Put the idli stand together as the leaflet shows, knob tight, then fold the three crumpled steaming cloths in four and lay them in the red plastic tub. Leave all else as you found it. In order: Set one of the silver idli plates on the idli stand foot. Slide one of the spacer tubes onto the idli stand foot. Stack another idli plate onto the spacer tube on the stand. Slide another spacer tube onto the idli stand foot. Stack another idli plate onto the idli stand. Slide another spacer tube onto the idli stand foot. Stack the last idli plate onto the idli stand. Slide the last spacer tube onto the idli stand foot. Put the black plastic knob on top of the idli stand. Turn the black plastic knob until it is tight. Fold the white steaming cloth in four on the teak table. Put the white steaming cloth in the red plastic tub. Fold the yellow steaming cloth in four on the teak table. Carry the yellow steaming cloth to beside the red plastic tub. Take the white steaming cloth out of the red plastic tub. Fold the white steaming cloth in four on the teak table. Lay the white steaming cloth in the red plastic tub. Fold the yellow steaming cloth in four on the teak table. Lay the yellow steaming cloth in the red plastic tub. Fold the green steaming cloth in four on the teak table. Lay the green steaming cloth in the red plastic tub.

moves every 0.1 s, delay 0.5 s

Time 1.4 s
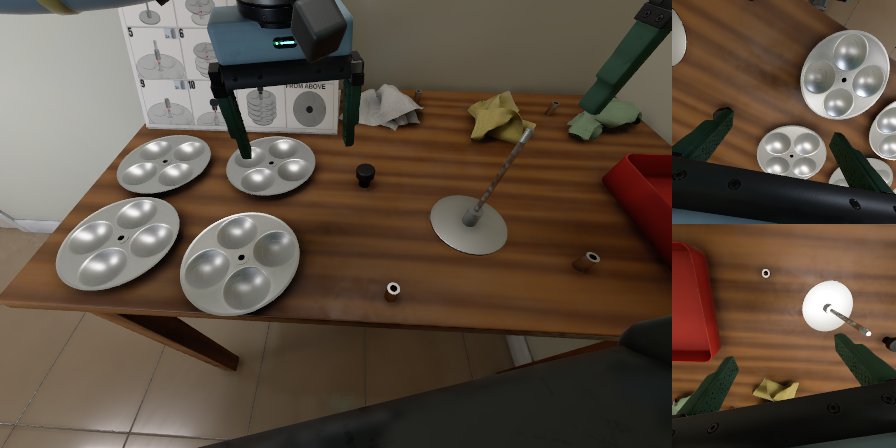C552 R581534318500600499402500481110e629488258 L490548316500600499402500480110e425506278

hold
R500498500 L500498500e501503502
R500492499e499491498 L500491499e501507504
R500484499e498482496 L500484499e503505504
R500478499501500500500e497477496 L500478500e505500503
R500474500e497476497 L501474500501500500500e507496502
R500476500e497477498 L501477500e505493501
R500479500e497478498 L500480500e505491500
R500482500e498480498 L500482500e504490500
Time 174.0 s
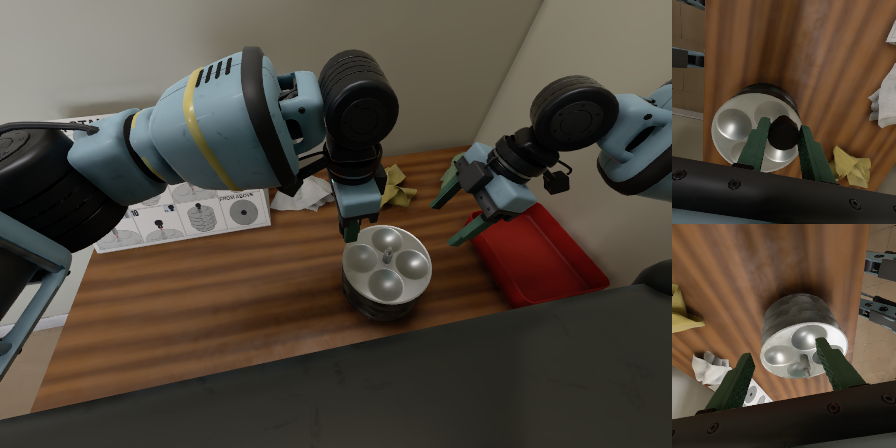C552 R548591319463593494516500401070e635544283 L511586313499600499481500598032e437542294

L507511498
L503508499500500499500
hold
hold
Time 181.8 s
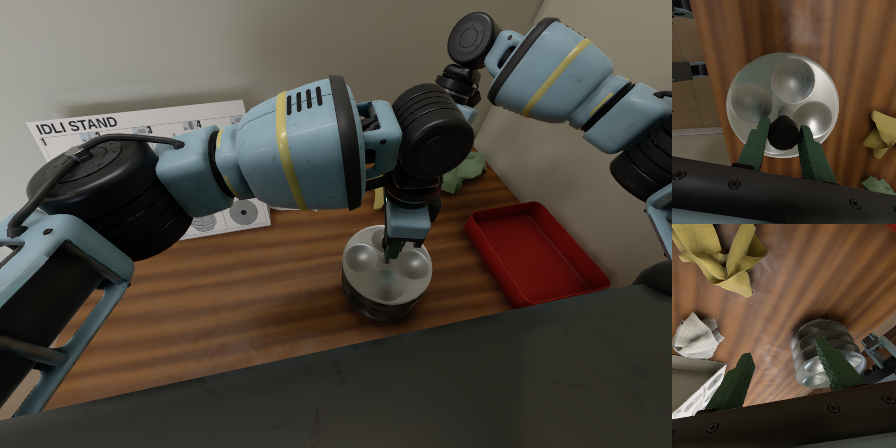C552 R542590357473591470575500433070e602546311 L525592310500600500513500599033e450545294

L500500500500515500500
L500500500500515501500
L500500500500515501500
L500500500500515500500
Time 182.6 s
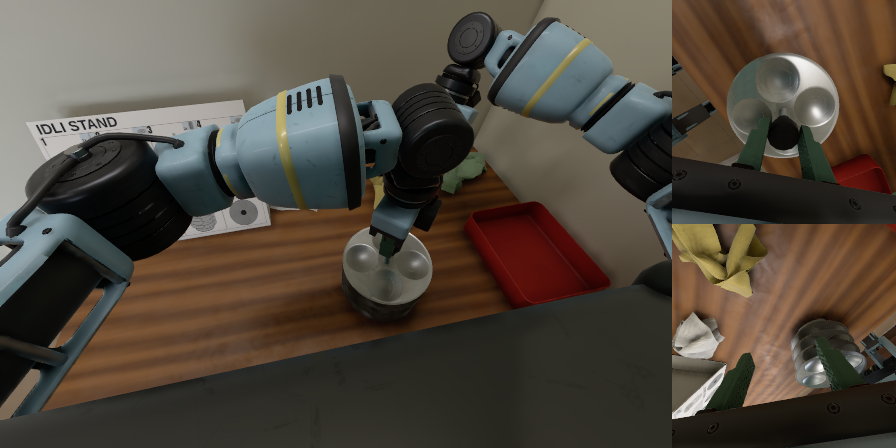C552 R542590357473591470575500433070e602546311 L525592310499600501556500583033e450545294

L500500500499508501500
hold
L500500499500500500500
hold
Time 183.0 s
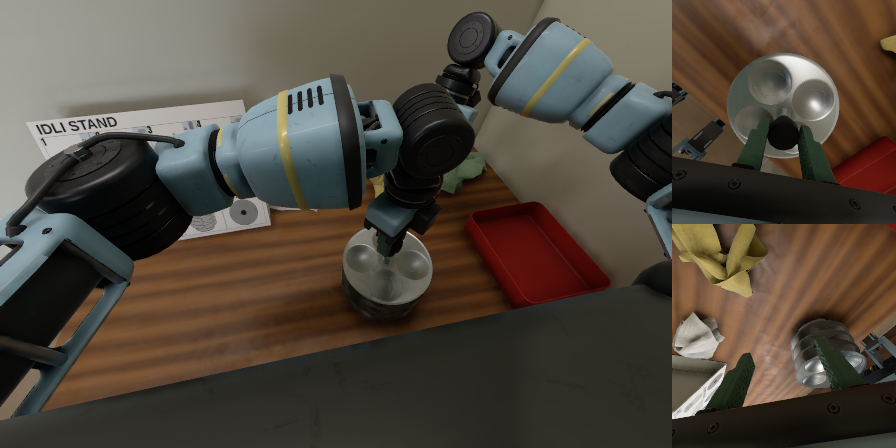C552 R542590357473591470575500433070e602546311 L525592310500600500574500568033e450545294

hold
L500500499499504500500
L500500499499518500500
L500500499500533501500
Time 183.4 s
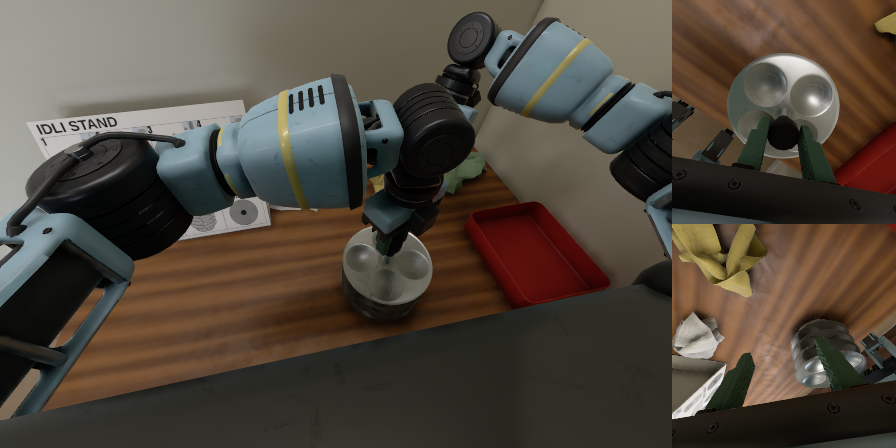C552 R542590358473591470575500433070e602546311 L525592310500600500580500560033e450545294

L501500499500539501500
L501500499499540501500
L501500499499540501500
L500500499499540501500
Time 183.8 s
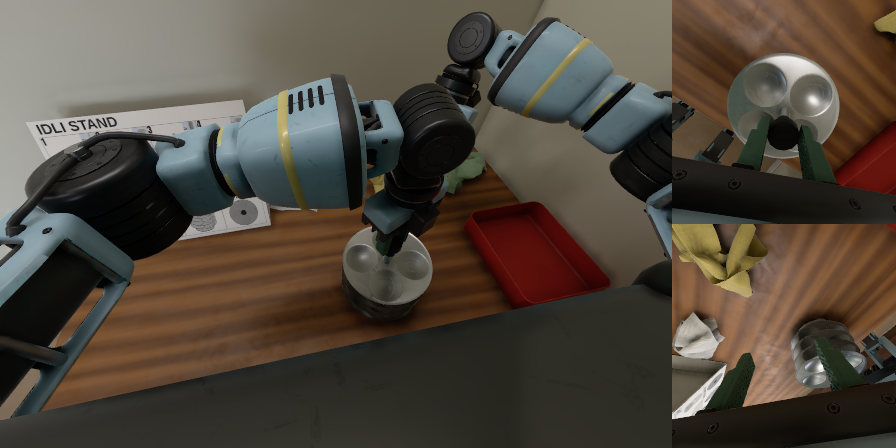C552 R542590357473591470575500433070e602546311 L525592310500600500583500555033e450545294

L500500498500539501500
L500500498500539501500
L500500499500539501500
L500500499499538501500
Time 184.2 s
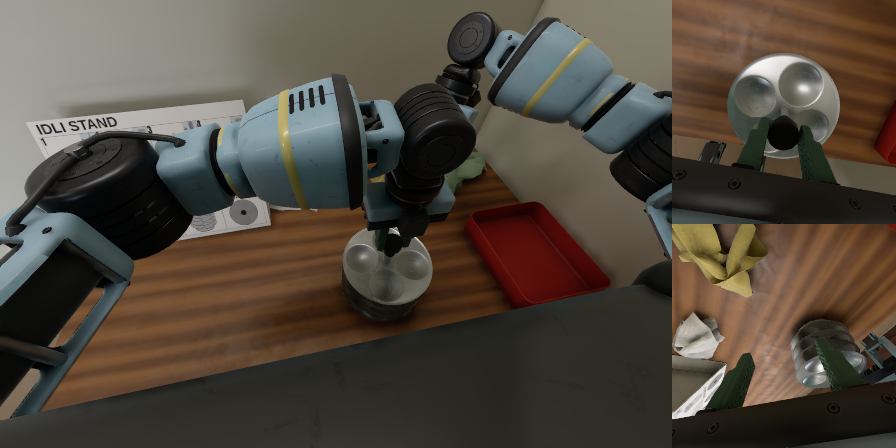C552 R542590357473591470575500433070e602546311 L525592310500600500600500500033e450544294

L500500499500529501500
L500500499500513501500
hold
hold
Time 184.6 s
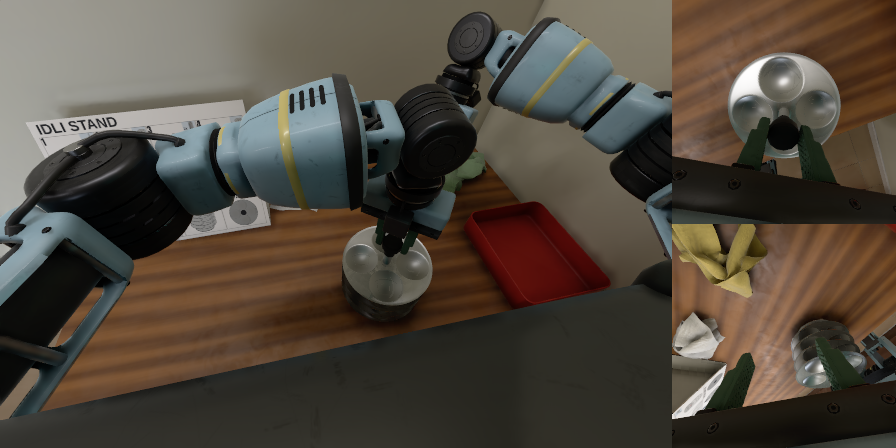C552 R542590357473591470575500433070e602546311 L525592310500600500583500444033e450544294

L500500500500500500518
hold
hold
hold
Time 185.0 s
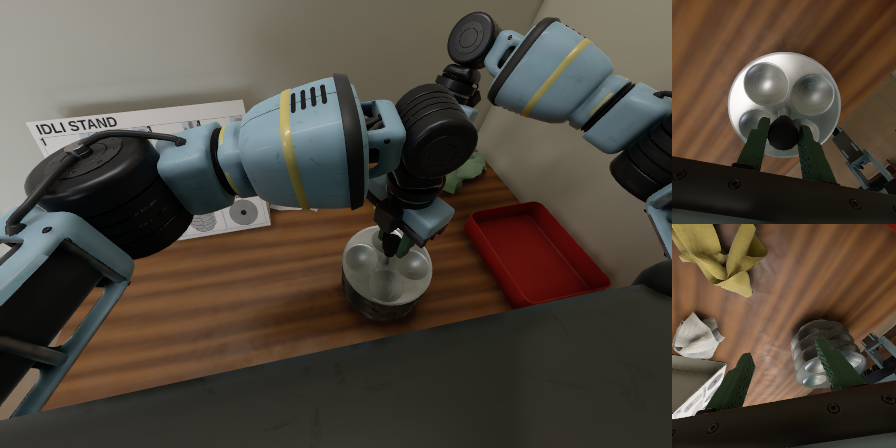C552 R542590357473591470575500433070e602546311 L526592310500600500559500420033e451544294

hold
hold
L500500500500495500500
L500500500500477500500
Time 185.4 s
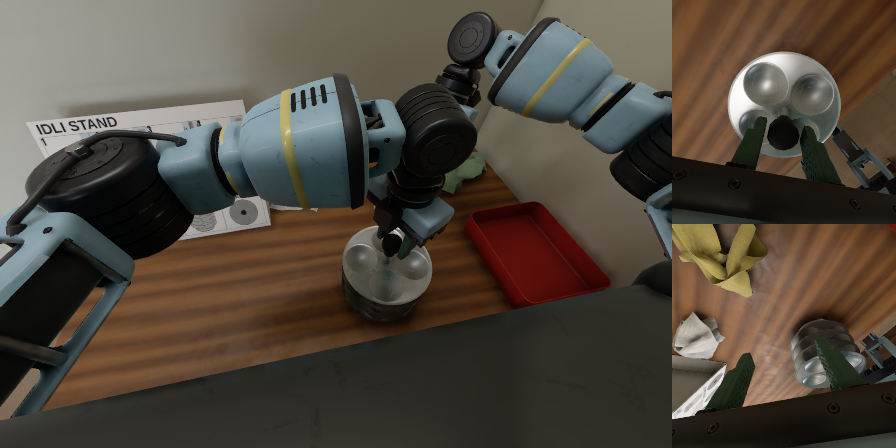C552 R542590358473591470575500433070e602546311 L526592310500600500559500419051e451544294

L499500499500460500500
L499500499500453500500
L499500500501451499500
L500500500501451499500
L500500500500451500500
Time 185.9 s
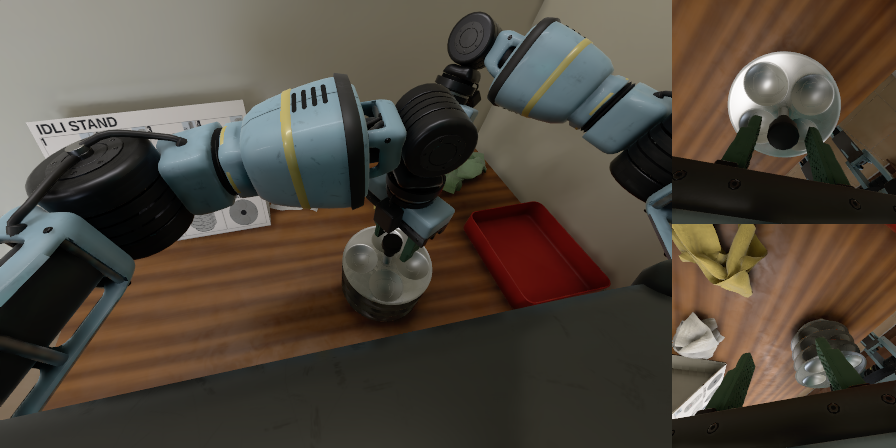C552 R542590358473591470575500433070e602546311 L526592310500600500566500425051e451545294

L500500500500451500500
L500500500500451500500
L500500500500451500500
L500500500500451500500
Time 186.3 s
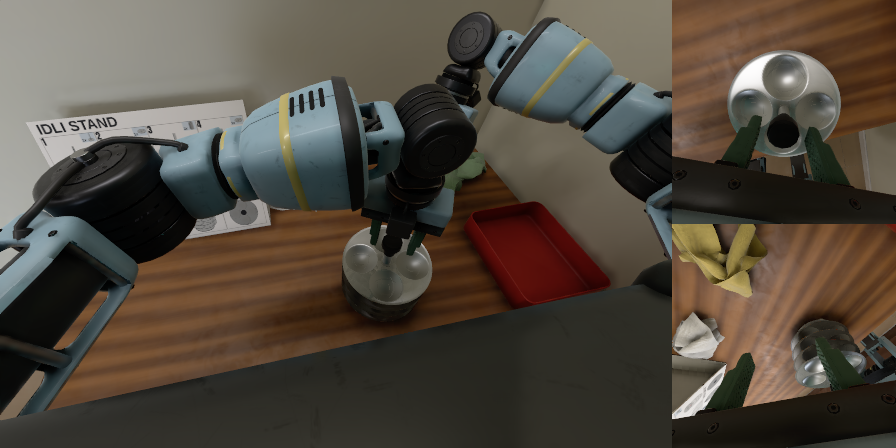C552 R542590358473591470575500433070e602546311 L525592309500600500599500486051e450547294

L500500500501451500500
L500500500501451499500
L500500500500452499500
L499500500500451500500
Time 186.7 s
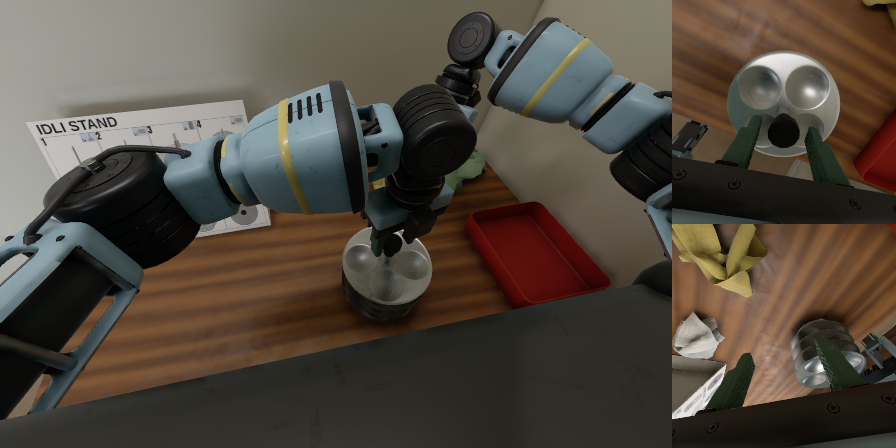C552 R542590358473591470575500433070e602546311 L525592309500600500582500557051e451549293

L500500499500451500500
L500501500500451500500
L500500500500459500500
L500500500500478500500
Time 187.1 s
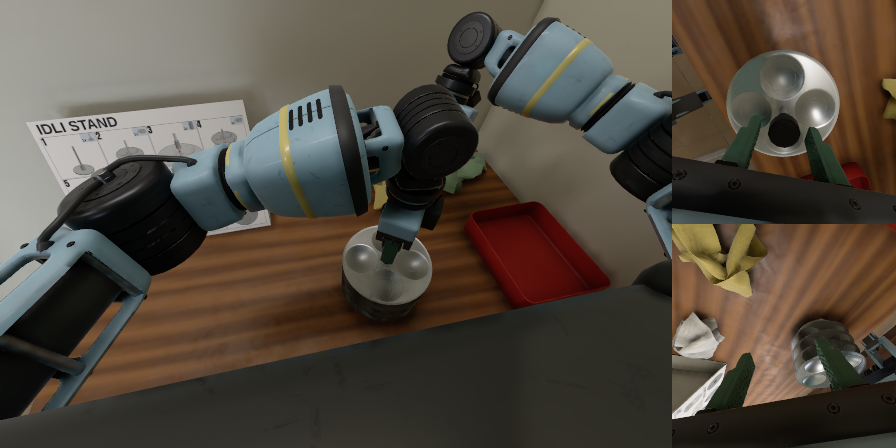C552 R542590358473591470575500433070e602546311 L525592310500600501521499598051e452552293

L500500500
hold
hold
hold
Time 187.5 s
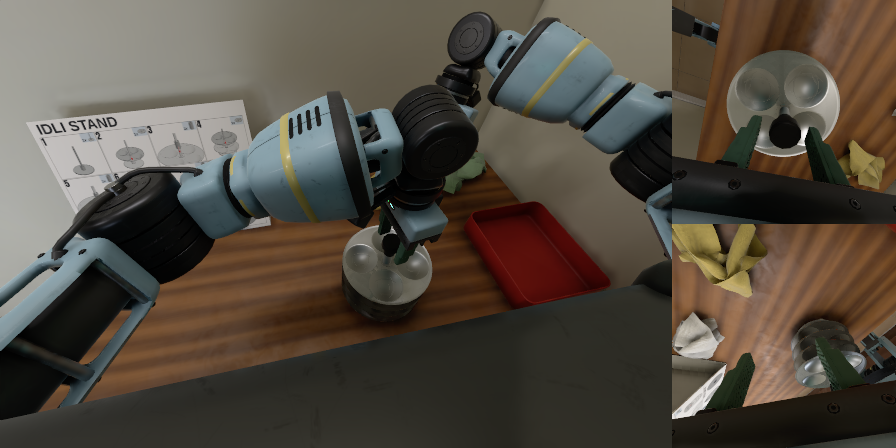C552 R542590358473591470575500433070e602546311 L525592310499600500450499587051e453556292

L500500500500500500493
hold
L500500500500500500493
hold
L500500500500500500493
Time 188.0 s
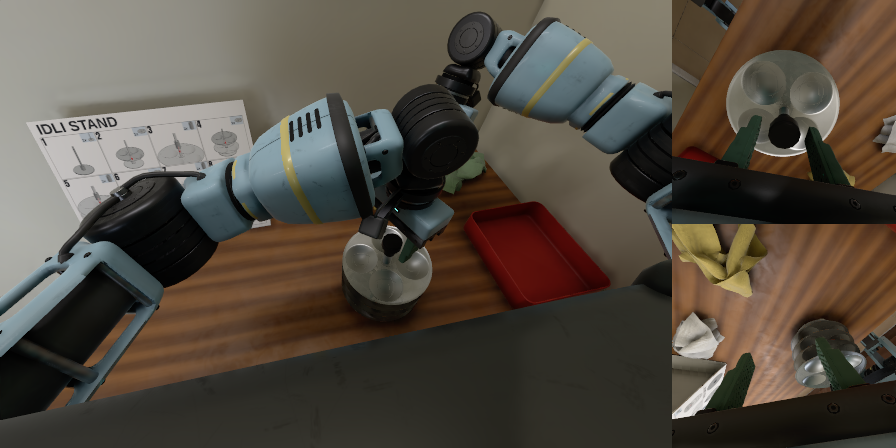C552 R542590358473591470575500433070e602546311 L525592309499600500441499580051e453556292

hold
L500500500500500500493
hold
hold
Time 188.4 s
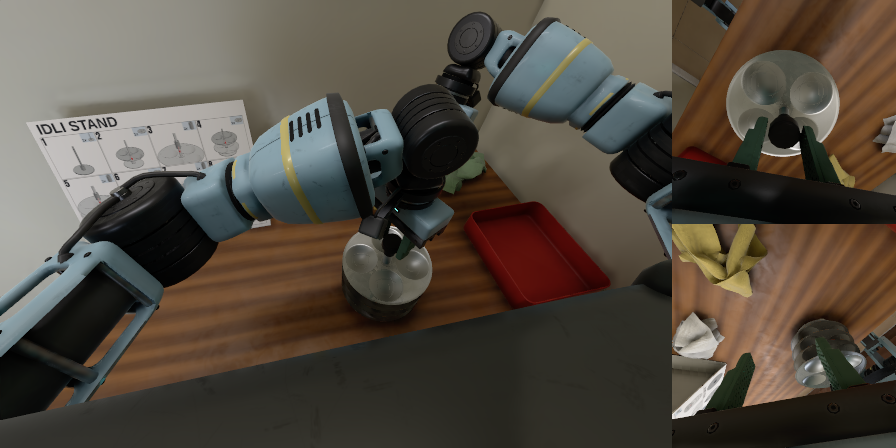C552 R542590358473591470575500433070e602546311 L525592309499600500441499580037e453556292

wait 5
L500500500500506500500
L500500500500521500500
L500500500500534500500
L500500500500539500500
L500500500500540500500
L500500500500539500500
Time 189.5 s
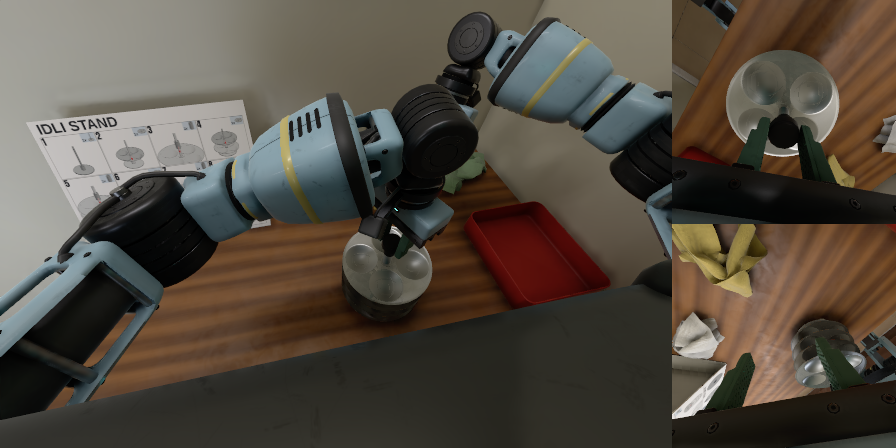C552 R542590358473591470575500433070e602546311 L525592310499600500441500581033e453556292

L500500500500539501500
L500500500500538501500
L500500500500538500500
L500500500499539500500
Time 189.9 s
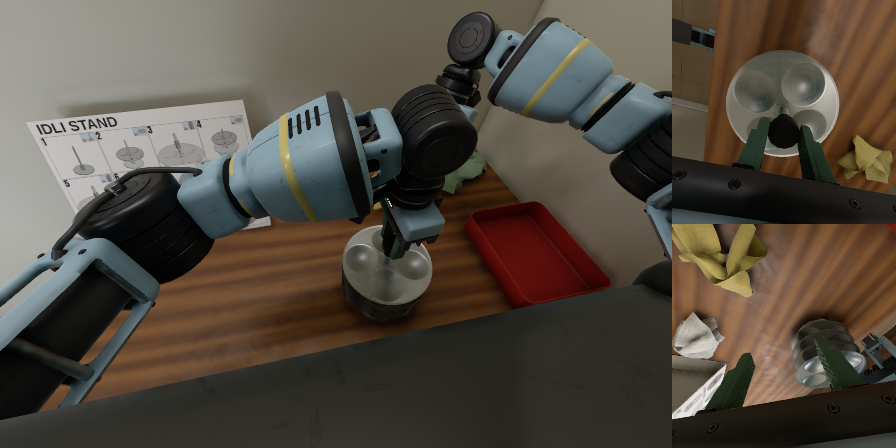C552 R542590358473591470575500433070e602546311 L525592310500600500488500599033e452554293

L500500500499540501500
L500500500500539501500
L500500500500539501500
L500500500499539501500
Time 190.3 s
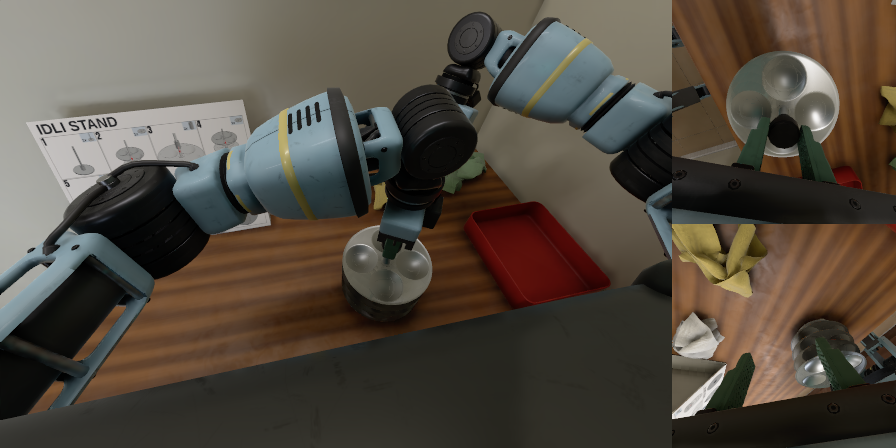C552 R542590358473591470575500433070e602546311 L525592310500600501546499589033e451552293

L500500500499539501500
L500500500500539501500
L500500500500539501500
L500500500500539501500
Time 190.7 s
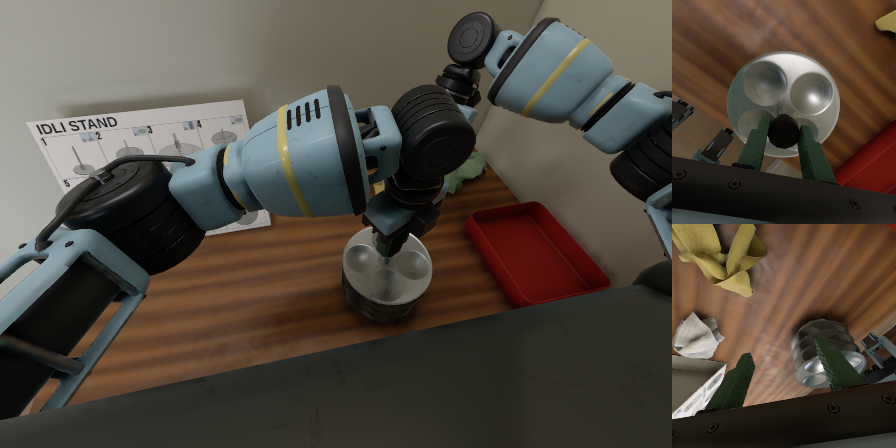C552 R542590358473591470575500433070e602546311 L525592310500600501588499547033e451551293

L500500500500538501500
L500500500500539501500
L500500500500539501500
L500500500500533501500
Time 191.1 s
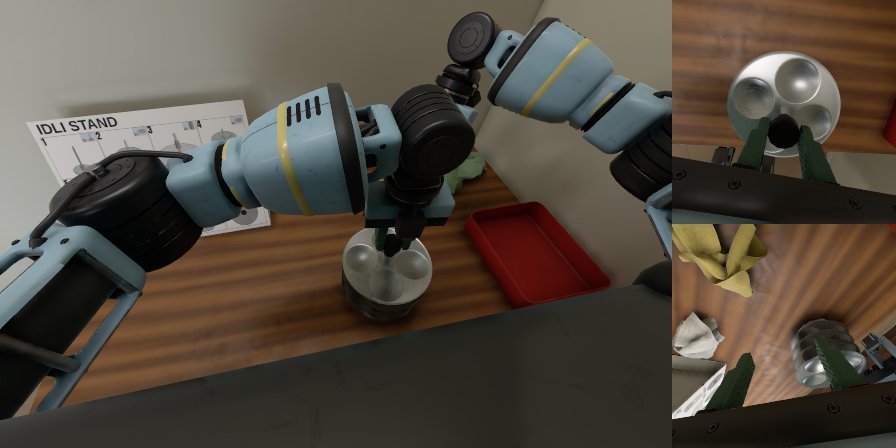C552 R542590358473591470575500433070e602546311 L525592310500600500599500489033e451549293

L500500500500518501500
hold
hold
L500500500500500500518
